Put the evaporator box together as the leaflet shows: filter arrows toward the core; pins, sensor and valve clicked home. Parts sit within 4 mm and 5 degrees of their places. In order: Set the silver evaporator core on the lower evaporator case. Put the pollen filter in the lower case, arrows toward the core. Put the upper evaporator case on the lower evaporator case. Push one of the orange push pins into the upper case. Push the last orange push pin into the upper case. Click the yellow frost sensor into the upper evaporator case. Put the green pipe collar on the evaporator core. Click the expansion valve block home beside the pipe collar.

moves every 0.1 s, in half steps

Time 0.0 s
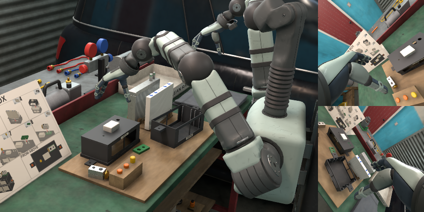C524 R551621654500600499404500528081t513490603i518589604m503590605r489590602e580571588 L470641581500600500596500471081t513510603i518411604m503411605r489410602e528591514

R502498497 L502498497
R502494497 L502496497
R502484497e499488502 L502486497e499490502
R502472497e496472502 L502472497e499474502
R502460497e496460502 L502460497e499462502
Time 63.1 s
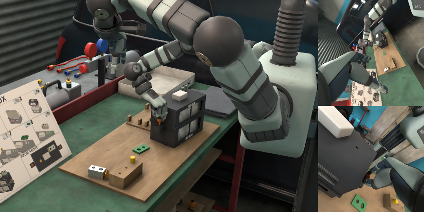C524 R510680623513599504580492440006t513526604i513552605m506538553r492536547e535602620 L478589508501600501489501401081t513510603i518411604m503411605r489410602e530552443

R503500499
R503504499501500503500
R503508499500500507500
R503510499t502509498e495504494
R504510498e498504496
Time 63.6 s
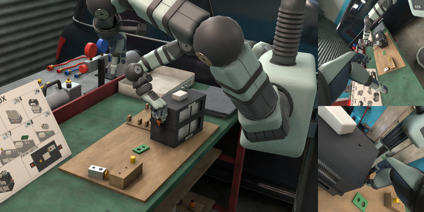C524 R509682624510599504580495440006t513526604i513552605m506538553r492536547e534603619 L478589508501600501489501401081t513510603i518411604m503411605r489410602e530552443

R504510498499500502500e497506498
R503510499e500508500
R503510499
R504498501
R506498499
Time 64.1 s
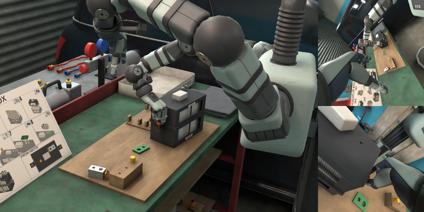C524 R509683624509599504580495440006t514526605i513552605m506538553r492536547e534603618 L478589508501600501489501401081t513510603i518411604m503411605r489410602e530552443

L502500501
hold
hold
hold
Rt500510497r500501500
Rt501517494i502485495m500499501
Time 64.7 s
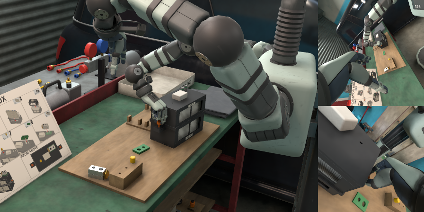C524 R509683623509599504580495440006t514526605i513552605m506538553r492536547e534603618 L478590508501600501489501401081t513510603i518411604m503411605r489410602e530552443

Rt502523491i504479491
R503502499
R503506499i504478491m500500499
R503510499e497504498
R504512501
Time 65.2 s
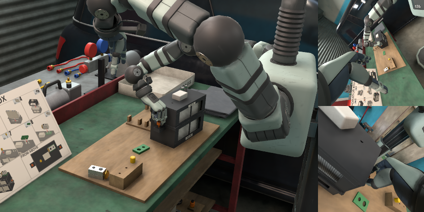C524 R509684623510599504580495440004t514528604i514552605m506537553r492537547e534603618 L478589508500600501489501401081t513510603i518411604m503411605r489410602e530552443

R504514501
R503514499 L502500501
R503514499
R503516499
R503518502
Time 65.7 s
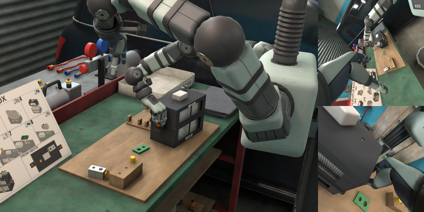C524 R509686623509599504580495440004t514528604i514552605m506537552r492537547e534604618 L478590508500600501489501401081t513510603i518411604m503411605r489410602e529552443

R503516502
hold
hold
Rt502526489i504474488
Rt504536479i507464477
R505518503t505538478i508463476
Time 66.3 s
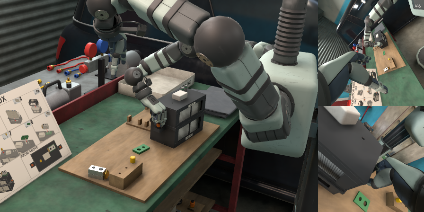C524 R509686623509599504580495440003t513529604i513552605m506537552r492537547e534604618 L478590508501600501489501401081t513510603i518411604m503411605r489410602e529552443

R505522503t505538477i508463475
R505524503
R502520501
R504520501
hold
hold
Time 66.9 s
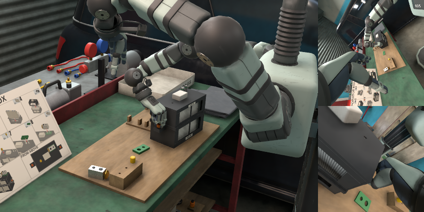C524 R509687624509599505580495440003t514530603i513553605m506537552r492537547e534606618 L478590508500600501489501401081t513510603i518411604m503411605r489410602e529552443

R506512499t503531483i507466481
R506506499t503527486i506469484
R506498499t502525489i505472487
R506492499t502523490i505474489
R506492499t502522491i504476490
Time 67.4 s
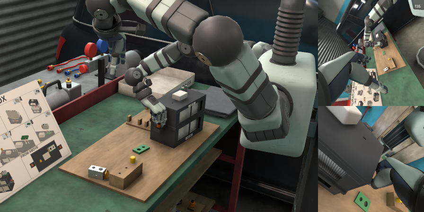C524 R509686624510599504580495440004t513528604i513552605m506537552r492537547e534604618 L478590508501600501489501401081t513510603i518411604m503411605r489410602e530552443

Rt502522491i504478490
R504494498t502521491i504479491
Rt502521492
Rt502516494i503485494
Rt501505499i501495499
R504496498t500500499i500501500
Rt500499500
R504494498
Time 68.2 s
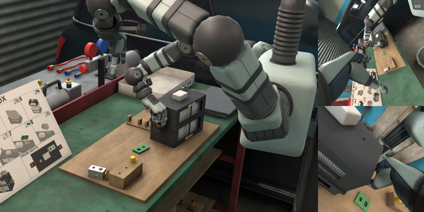C524 R509686624509599504580495440007t513526604i513554606m506537552r492537547e534604618 L478589508501600501489501401081t513510603i518411604m503411605r489410602e530552443

R504478498t500499500i500500499
R504464498500502500500t500498500i500503500
R499464487500508500500t500493500i500507500m500499503r500499502
R492474473499518502500t500492500i500508500m500499506r500499504
R483488450496532502500i500505500m499499507r500499504
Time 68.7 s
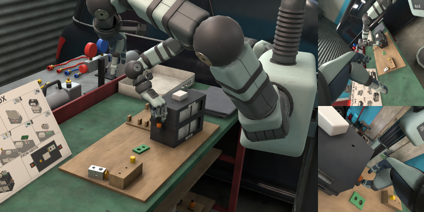C524 R508679621509600503576495435015t513520604i513559605m506536555r492536549e534597618 L478590508501600501489501401081t513510603i518411604m503411605r489410602e530552443

R476498433496546502500r500499504
R470506424496552502500m499501504r500499504
R467508420498554503500
R468512418497556505500m500500502r500499502
R468512418497556505500
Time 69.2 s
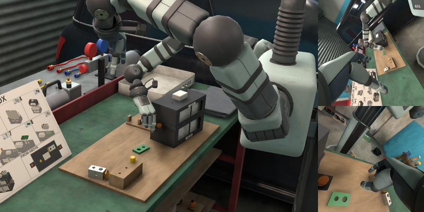C524 R500680603508600497542494410020t513517604i513562605m505537561r492534554e533592613 L478590508501600501489501401081t513510603i518411604m503411605r489410602e530552443

R469514421498554506500m500500501
R467516420498554506500r500500501
R469520421498554506500
R470522427498550506500
R476520443499540504500
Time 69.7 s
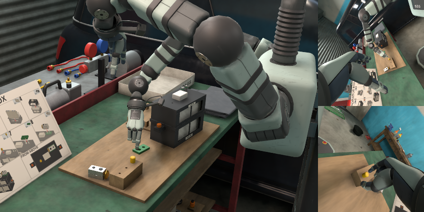C524 R490685579501600493489493401020t513517604i513562605m505536562r492534556e530586604 L478590508501600501489501401081t513510603i518411604m503411605r489410602e530552443

R484516460499528504500
R493508478501514503500
hold
hold
hold
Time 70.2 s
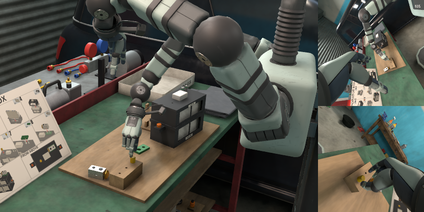C524 R488688573499600493476493403020t513517604i513562605m505536562r492534556e529586601 L478590508501600501489501401081t513510603i518411604m503411605r489410602e530552443

R502512501497500501500t500503500i500497500
R503526499t500505500i500495500
R503530499
R502524501t500504500i500495500
R504514501t500504500i500495500
